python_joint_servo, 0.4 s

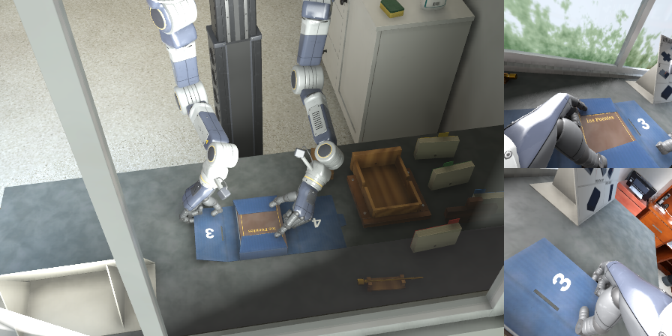R joints -28 6 23 87 -30 -92 97, 415 -249 5, 7 17 -98, -3 -99 -17, 30, tips 16 16 107, 16 77 107, 6 44 75, -10 40 66, -21 39 60. L joints -33 15 27 65 52 -47 -13, 507 -58 43, -12 -76 -63, -99 16 -1, 64, tips 16 8 123, 16 -97 126, 6 -43 74, -10 -40 66, -22 -39 59. Torso joints 654. Base. Camera 1387 -357 1285, -65 17 -74, 28 96 -3
right.servo_j([-0.484, 0.111, 0.398, 1.512, -0.522, -1.606, 1.692])
right.gripper.move(0.030)
right.move_thumb(0.016, 0.016, 0.107)
right.move_index(0.016, 0.077, 0.107)
right.move_middle(0.006, 0.044, 0.075)
right.move_ring(-0.010, 0.040, 0.066)
right.move_little(-0.021, 0.039, 0.060)
left.servo_j([-0.574, 0.265, 0.465, 1.140, 0.909, -0.827, -0.225])
left.gripper.move(0.064)
left.move_thumb(0.016, 0.008, 0.123)
left.move_index(0.016, -0.097, 0.126)
left.move_middle(0.006, -0.043, 0.074)
left.move_ring(-0.010, -0.040, 0.066)
left.move_little(-0.022, -0.039, 0.059)
torso.move(0.654)
base.move(0.000, 0.000, 0.000)

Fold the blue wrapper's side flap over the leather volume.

right.servo_j([-0.495, 0.135, 0.385, 1.554, -0.531, -1.672, 1.682])
right.gripper.move(0.029)
left.servo_j([-0.577, 0.265, 0.463, 1.127, 0.906, -0.819, -0.233])
left.gripper.move(0.062)
left.move_thumb(0.010, 0.007, 0.123)
left.move_index(0.013, -0.098, 0.125)
left.move_little(-0.021, -0.039, 0.060)
